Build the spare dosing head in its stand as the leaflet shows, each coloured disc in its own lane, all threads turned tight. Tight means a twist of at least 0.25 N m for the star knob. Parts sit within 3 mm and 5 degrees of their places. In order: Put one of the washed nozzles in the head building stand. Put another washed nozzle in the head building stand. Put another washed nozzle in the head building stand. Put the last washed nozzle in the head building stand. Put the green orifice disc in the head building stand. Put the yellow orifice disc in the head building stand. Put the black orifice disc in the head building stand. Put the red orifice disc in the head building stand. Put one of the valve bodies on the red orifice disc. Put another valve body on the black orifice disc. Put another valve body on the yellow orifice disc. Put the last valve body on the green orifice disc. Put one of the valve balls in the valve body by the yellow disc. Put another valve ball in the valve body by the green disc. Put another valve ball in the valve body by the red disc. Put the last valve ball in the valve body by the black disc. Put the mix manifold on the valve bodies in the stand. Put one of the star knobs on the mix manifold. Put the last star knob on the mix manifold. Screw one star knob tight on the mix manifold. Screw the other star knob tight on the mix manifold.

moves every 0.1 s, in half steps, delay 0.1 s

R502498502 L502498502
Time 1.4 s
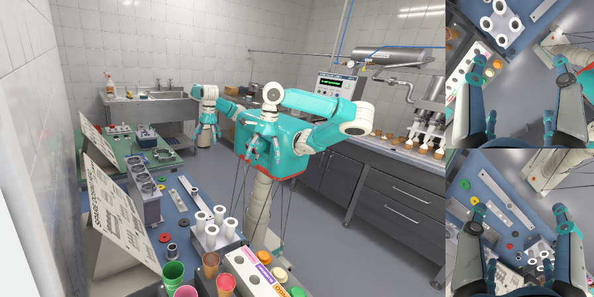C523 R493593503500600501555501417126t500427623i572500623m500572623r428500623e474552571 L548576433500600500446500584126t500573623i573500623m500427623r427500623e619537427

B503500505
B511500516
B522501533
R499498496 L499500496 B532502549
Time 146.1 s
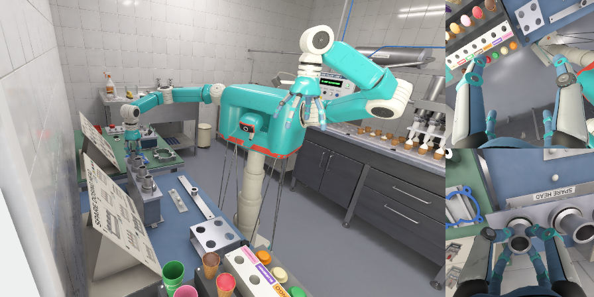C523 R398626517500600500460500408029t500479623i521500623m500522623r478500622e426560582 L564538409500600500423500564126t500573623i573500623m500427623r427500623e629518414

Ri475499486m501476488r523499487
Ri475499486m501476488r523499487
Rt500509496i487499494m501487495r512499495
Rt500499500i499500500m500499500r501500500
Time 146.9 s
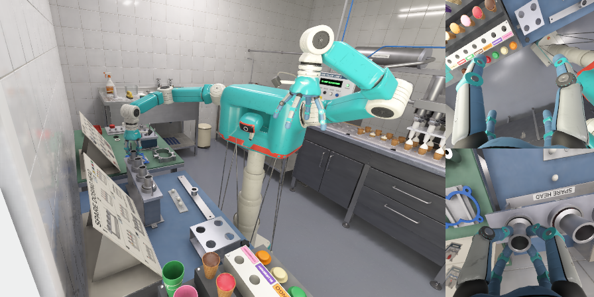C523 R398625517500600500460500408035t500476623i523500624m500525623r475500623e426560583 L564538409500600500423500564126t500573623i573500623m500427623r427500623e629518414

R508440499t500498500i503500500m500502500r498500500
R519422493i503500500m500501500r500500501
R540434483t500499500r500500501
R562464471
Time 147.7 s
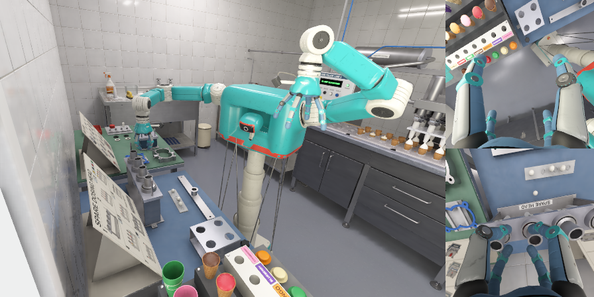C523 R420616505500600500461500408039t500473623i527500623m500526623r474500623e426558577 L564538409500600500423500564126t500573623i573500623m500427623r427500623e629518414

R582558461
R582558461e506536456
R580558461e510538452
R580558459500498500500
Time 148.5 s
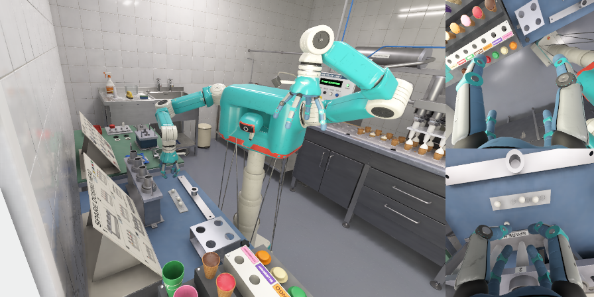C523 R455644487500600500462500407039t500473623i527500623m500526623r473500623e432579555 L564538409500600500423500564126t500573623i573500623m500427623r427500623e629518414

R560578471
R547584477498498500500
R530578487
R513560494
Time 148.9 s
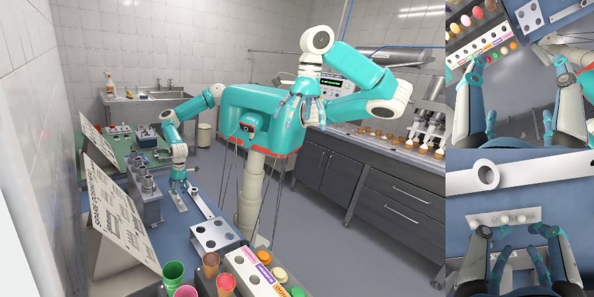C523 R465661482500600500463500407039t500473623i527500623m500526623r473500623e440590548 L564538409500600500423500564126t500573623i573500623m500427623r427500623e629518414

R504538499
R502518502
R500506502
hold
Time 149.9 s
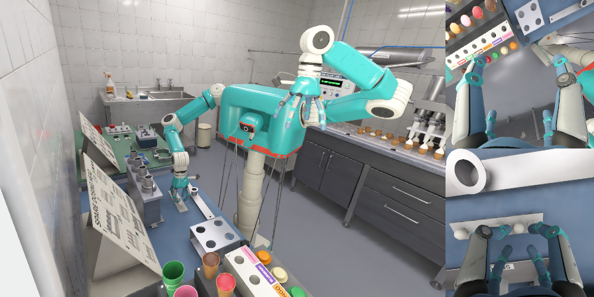C523 R465668482500600500463499407039t500474623i527500623m500526623r473500623e442593547 L564538409500600500423500564126t500573623i573500623m500427623r427500623e629518414

R503540506t500505500i495500500m500496500r505500500
R500532502t500505500i495500500m500495500r505500500
R502518502t500505500i495500500r505500500
Rt500505500i495500500m500495500r505500500
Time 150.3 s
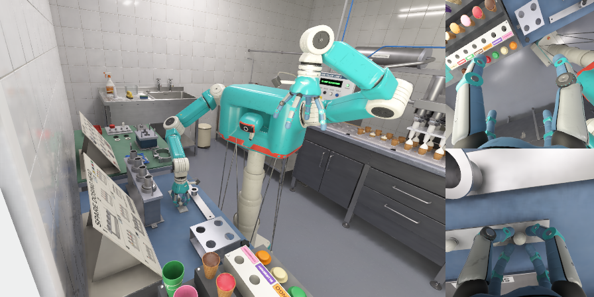C523 R466676482500600500463500407028t500480623i521500623m500521623r479500623e445596547 L564538409500600500423500564126t500573623i573500623m500427623r427500623e629518414

Rt500505500i494500500m500495500r505500500
Rt500505500i494500500m500495500r505500500
Rt500505500i494500500m500495500r505500500
Rt500500499i498500500m500500499
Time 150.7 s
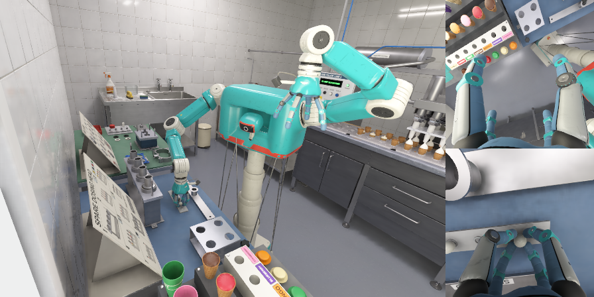C523 R466676483500600500463500407018t500485624i516500624m500517624r484500624e445597547 L564538409500600500423500564126t500573623i573500623m500427623r427500623e629518414

Rt500504498i494500497m500494497r506500497
Rt500507496i489500494m500489494r511500494
Rt500510495i485500492m500486493r514500492
R500492502
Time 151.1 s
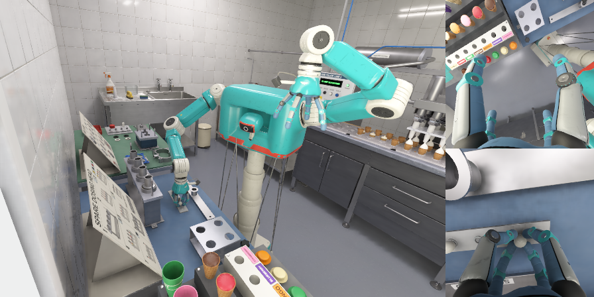C523 R466676483500600500463500407017t500486623i515500623m500516623r485500623e445597547 L564538409500600500423500564126t500573623i573500623m500427623r427500623e629518414

R500470502m500487494
R500444500e480472500
R495418495t500508496
R490402492
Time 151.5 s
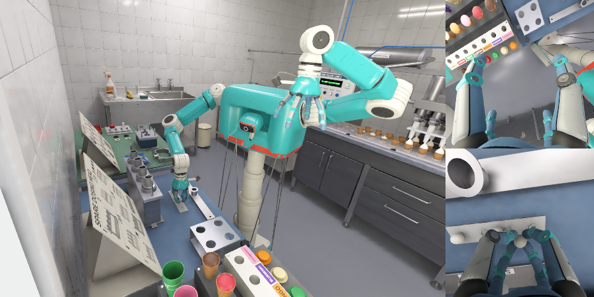C523 R465666482500600499463499407016t500486623i515500623m500516622r485500623e441591547 L564538409500600500423500564126t500573623i573500623m500427623r427500623e629518414

R483394485
R474394478
R466396471500502500500
R463400466
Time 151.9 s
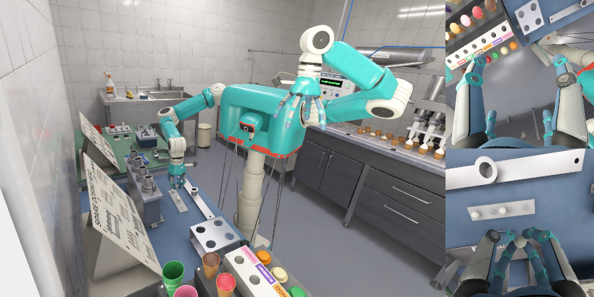C523 R460644477500600499462499407016t500486623i515500623m500516622r485500623e436581545 L564538409500600500423500564126t500573623i573500623m500427623r427500623e629518414

R459404463
R454406459
R452408458e496442468
R451412456500502500500
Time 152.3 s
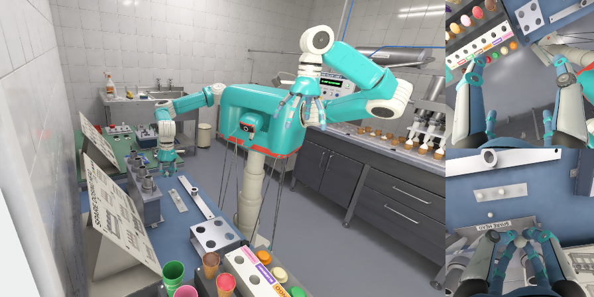C523 R450623468500600500462500408016t500486623i515500623m500516622r485500623e435569539 L564538409500600500423500564126t500573623i573500623m500427623r427500623e629518414

R449416454
R449424454
R454442459
R466466469500502500500
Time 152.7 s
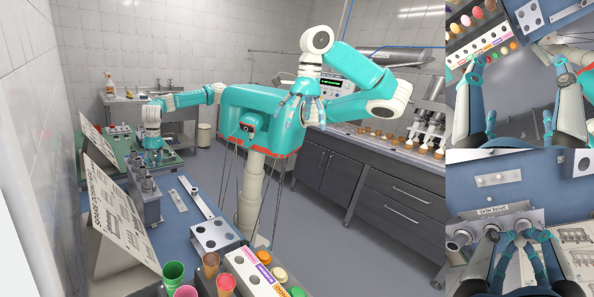C523 R439609459500600500461500408016t500486623i515500623m500516622r485500623e436561533 L564538409500600500423500564126t500573623i573500623m500427623r427500623e629518414

R481498483
R491520494
R498522500
R500510502
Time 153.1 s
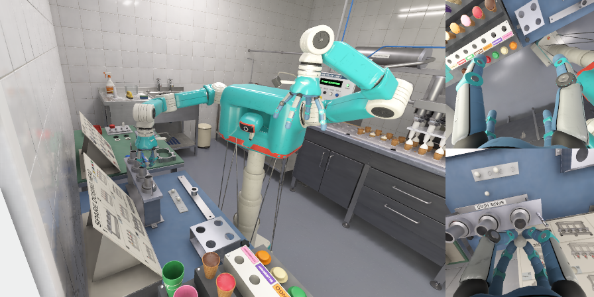C523 R435610456500600500460500408016t500486623i515500623m500516622r485500623e439560528 L564538409500600500423500564126t500573623i573500623m500427623r427500623e629518414

R502502502
R502500502
hold
hold
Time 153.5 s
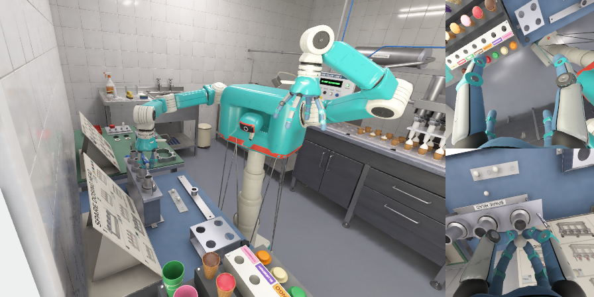C523 R435611456500600500460500408016t500486623i515500623m500516622r485500623e439560528 L564538409500600500423500564126t500573623i573500623m500427623r427500623e629518414

R500500500
R502512502
R502526502
R502536502
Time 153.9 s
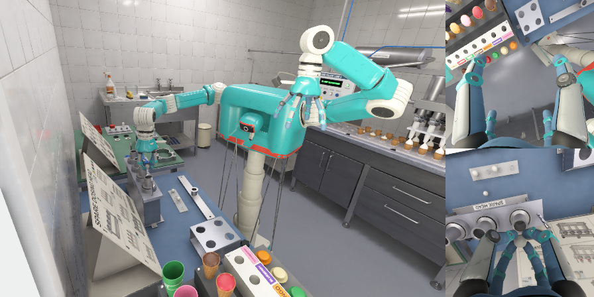C523 R436614456500600500460500408016t500486623i515500623m500516622r485500623e439562528 L564538409500600500423500564126t500573623i573500623m500427623r427500623e629518414

R502538502
R502532502
R500522502
R500508502
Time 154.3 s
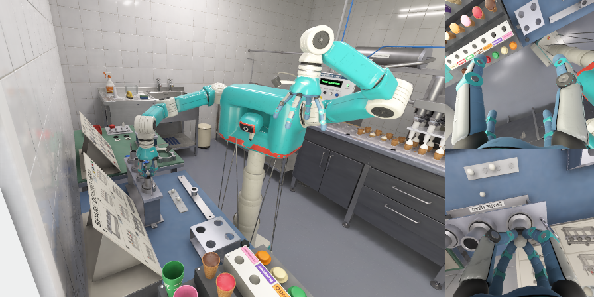C523 R436622456500600500460500408016t500486623i515500623m500516622r485500623e440566528 L564538409500600500423500564126t500573623i573500623m500427623r427500623e629518414

hold
hold
Rt500504498i492500496m500494498r507500497
Rt500501500i499500500m500499500r501500500
Rt500498500i502500500m500501500r499500500
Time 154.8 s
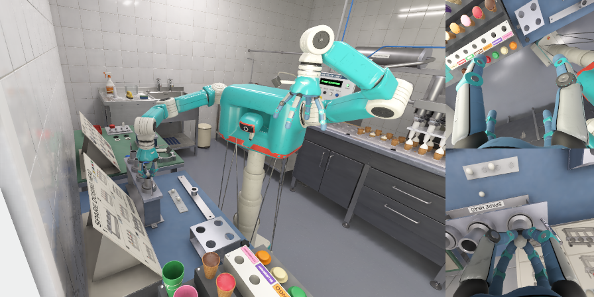C523 R436622456500600500460500408017t500486623i515500623m500516623r485500623e440566528 L564538409500600500423500564126t500573623i573500623m500427623r427500623e629518414

R502492502t500497500i503500500m500503500r497500500
R503474504t500496499i504500499m500504499r496500499
R504456509t500492500i509500500m500508500r492500500
R510458533t500490500i510500500m500508500r491500500
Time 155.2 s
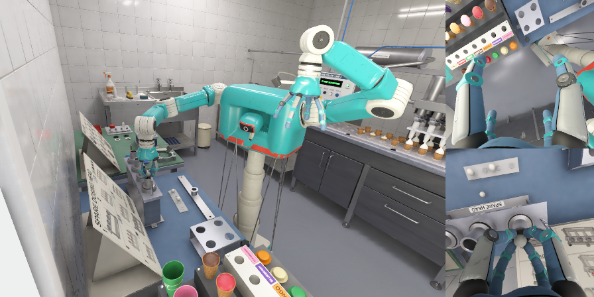C523 R436619456500600500460500408023t500483623i518500623m500519623r482500623e439564529 L564538409500600500423500564126t500573623i573500623m500427623r427500623e629518414

R517476560500498500500i508500500e465494555
R521506584i504500500e461506576
R525530593
R525546595
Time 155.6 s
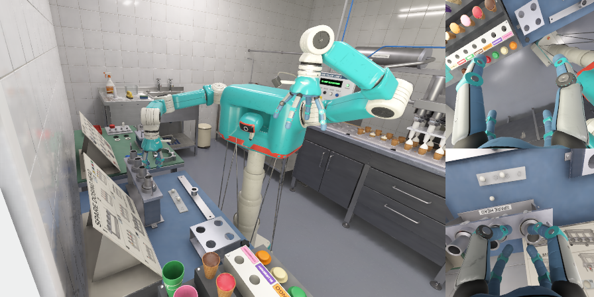C523 R440617470500600500461500408039t500474623i526500623m500526623r474500623e432565544 L564538410500600500423500564126t500573623i573500623m500427623r427500623e629517414

R527552593500498500500
R526558589
R523562585
R522568579
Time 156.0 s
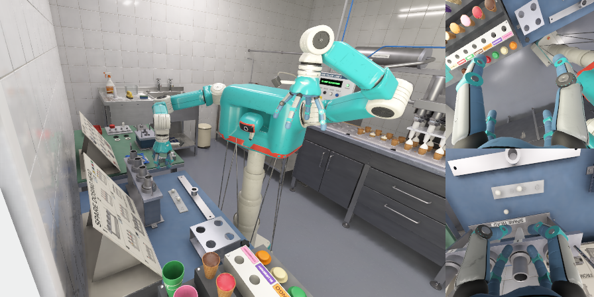C523 R445629490500600499462499408040t500473623i526500623m500527623r474500623e429571562 L564538409500600500423500564126t500573623i573500623m500427623r427500623e629517414

R522574575
R518582566
R514588556500498500500
R512592543
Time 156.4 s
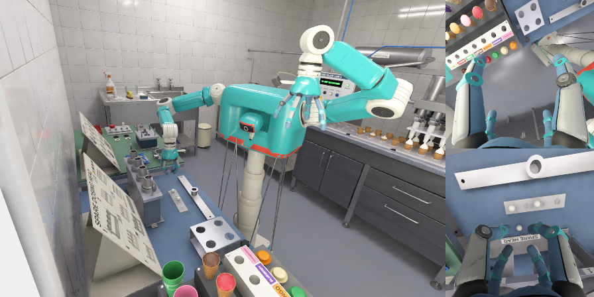C523 R449644504500600499462499408040t500473623i526500623m500527623r474500623e430577572 L564538410500600500423500564126t500573623i573500623m500427623r427500623e629517414

R507590527
R504574513e514532500
R503552506
R500526500
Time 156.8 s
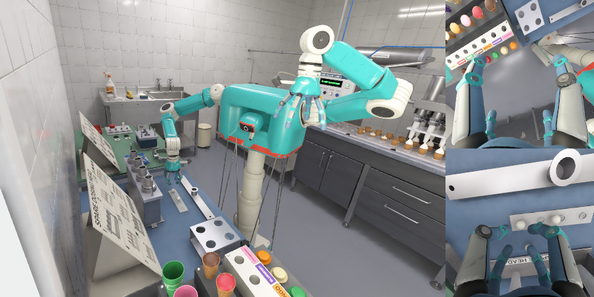C523 R451665510500600500463500407040t500473623i526500623m500527623r474500623e433586576 L564538410500600500423500564126t500573623i573500623m500427623r427500623e629518414

R500510500
R500504502
hold
hold
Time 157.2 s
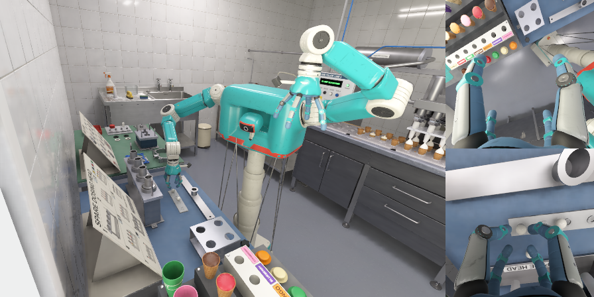C523 R451667510500600499463499407040t500473623i526500623m500527623r474500623e434587576 L564538410500600500423500564126t500573623i573500623m500427623r427500623e629517414

hold
R502516498t500504500i495500500m500496500r505500500
R501536496
R502540498t500504500i495500500m500496500r505500500
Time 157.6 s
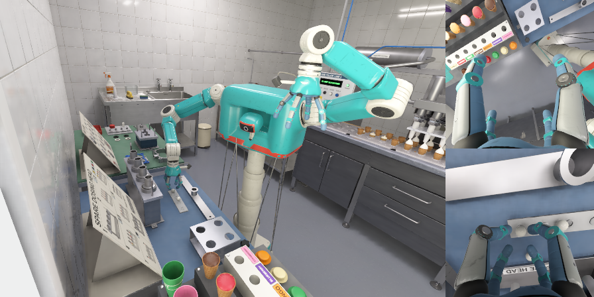C523 R451672510500600499463500407035t500476623i524500623m500525623r476500623e435589574 L564538410500600500423500564126t500573623i573500623m500427623r427500623e629517414

R500532500t500504500i494500500m500495500r505500500
R500518500t500504500i495500500r505500500
Rt500504500i494500500m500495500r505500500
Rt500504500i494500500m500495500r506500500
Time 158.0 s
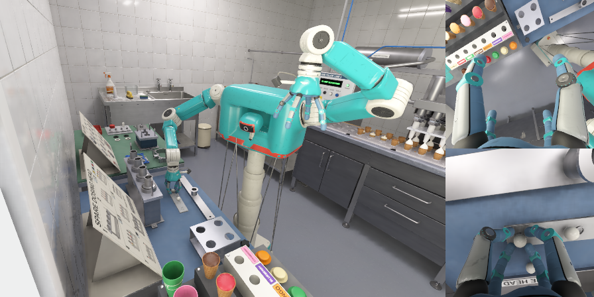C523 R451677509500600499463499407027t500480623i519500623m500521623r481500623e437592574 L564538410500600500423500564126t500573623i573500623m500427623r427500623e629517414

Rt500504500i494500500m500495500r506500500
Rt500504500i494500499m500495500r506500499
Rt500504500i499500499m500495500r501500499
Rt500500499i496500499m500499500r503500499
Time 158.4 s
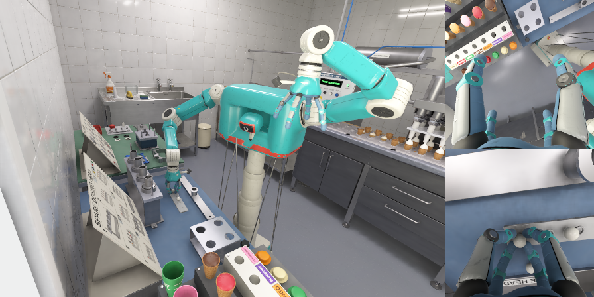C523 R451676509500600499463499407019t500484623i516500624m500516624r485500624e437592574 L564538410500600500423500564126t500573623i573500623m500427623r427500623e629517414

Rt500503498i491500496m500494497r508500496
R500494502t500506497i485500493m500489494r514500494
R500476502t500509496i484500491m500486492r516500492
R500452500m500488493
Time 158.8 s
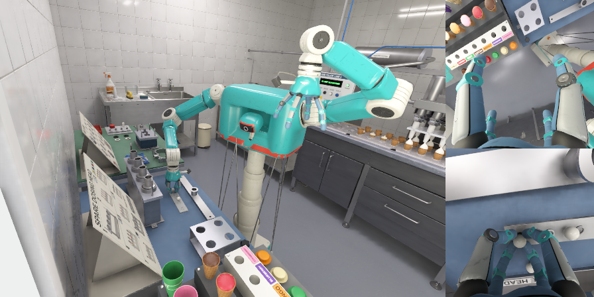C523 R451675510500600500463500407016t500485622i514500624m500515623r486500623e436591574 L564538409500600500423500564126t500573623i573500623m500427623r427500623e629518414

R494426501i485500492m500488494
R486408502
R474402505
R463402507
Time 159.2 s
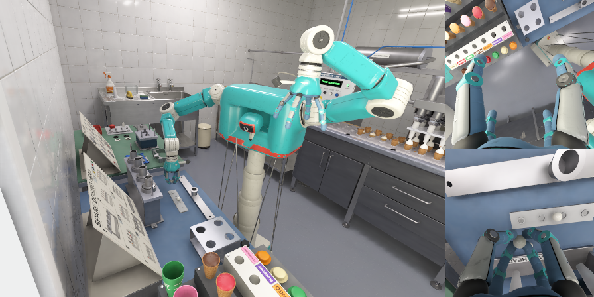C523 R448657510500600499463499407016t500485622i514500623m500514622r486500623e431581577 L564538409500600500423500564126t500573623i573500623m500427623r427500623e629517414

R453406508
R445412508
R436418507502502500500e486442515
R428422509e489442516
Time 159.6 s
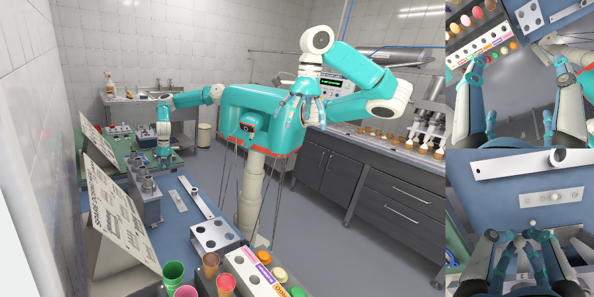C523 R435638512500600500462500407016t500485622i514500623m500514622r486500623e428568582 L564538410500600500423500564126t500573623i573500623m500427623r427500623e629517414

R425426511
R423428512
R423430512
R423432510498502500500
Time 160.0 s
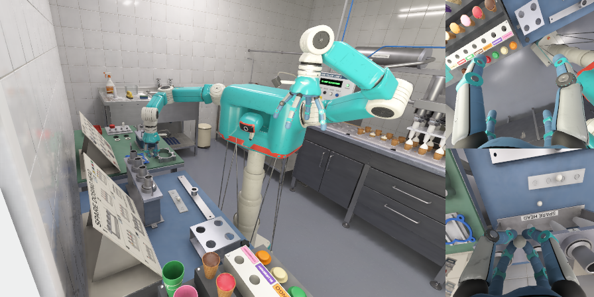C523 R421624514500600500462500408016t500485622i514500623m500514622r486500623e427560584 L564538410500600500423500564126t500573623i573500623m500427623r427500623e629518414

R423432510
R425436511
R435448510
R446464508
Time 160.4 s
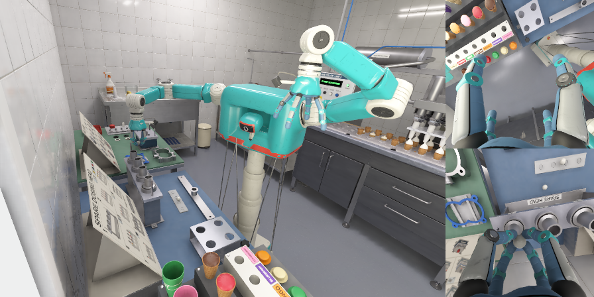C523 R402610516500600500461500408016t500485622i514500623m500514622r486500623e426553585 L564538410500600500423500564126t500573623i573500623m500427623r427500623e629518414

R468490506
R487512504500502502500
R496516503
R500508500
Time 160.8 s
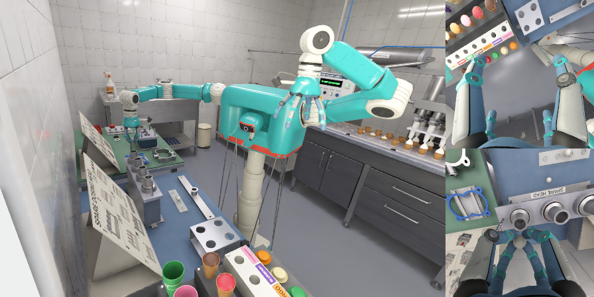C523 R398610517500600500460500408016t500485622i514500623m500514622r486500623e426553584 L564538409500600500423500564126t500573623i573500623m500427623r427500623e629518414

R502502500
R502500502
hold
R500498502
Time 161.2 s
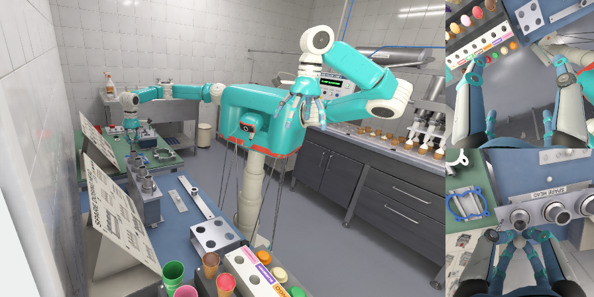C523 R398611517500600500460500408016t500485622i514500623m500514622r486500623e426554583 L564538409500600500423500564126t500573623i573500623m500427623r427500623e629518414

hold
hold
R500510500
R500526500
R500536500
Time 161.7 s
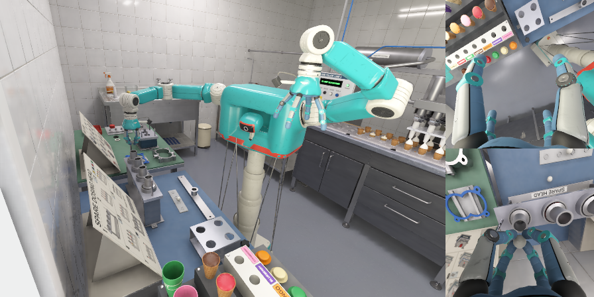C523 R398613516500600500460500408016t500485622i514500623m500514622r486500623e426554583 L564538410500600500423500564126t500573623i573500623m500427623r427500623e629518414

R500538500
R502532502
R502522502i486499493r515499492
R500510502
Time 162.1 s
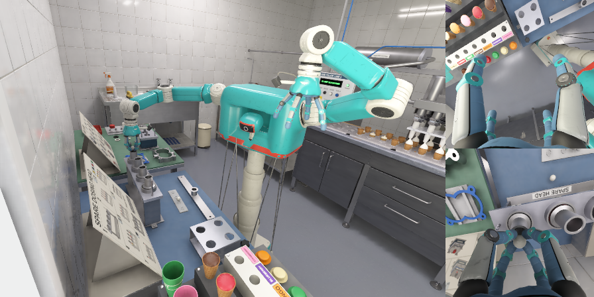C523 R398622516500600500460500408016t500485622i514500623m500514622r486500623e426559583 L564538409500600500423500564126t500573623i573500623m500427623r427500623e629518414

hold
hold
Rt500506497i489499495m500491496r511499495
R502494502t500502499i496500499m500497499r504500499
Rt500499500i501500500m500501500r499500500
